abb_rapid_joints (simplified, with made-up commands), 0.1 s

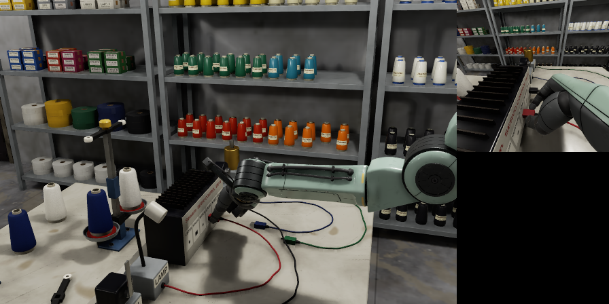R joints 0 28 56 -45 -59 121, 787 -122 61, 60 0 -80, -3 -100 -2, 4, tips 18 40 148, 21 73 150, 8 53 80, -14 50 71. Torso joints 735. Camera 316 767 599, 41 -84 -34, -90 -43 -3
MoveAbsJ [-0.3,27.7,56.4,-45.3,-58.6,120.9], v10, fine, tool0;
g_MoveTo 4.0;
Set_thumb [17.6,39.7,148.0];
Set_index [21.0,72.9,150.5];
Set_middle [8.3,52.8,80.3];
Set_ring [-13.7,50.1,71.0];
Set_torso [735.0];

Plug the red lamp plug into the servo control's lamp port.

MoveAbsJ [-0.4,27.9,56.1,-45.5,-58.6,121.1], v20, fine, tool0;
g_MoveTo 3.5;
Set_index [21.0,73.9,150.5];
Set_middle [8.2,52.9,80.6];
Set_ring [-13.7,50.1,71.1];
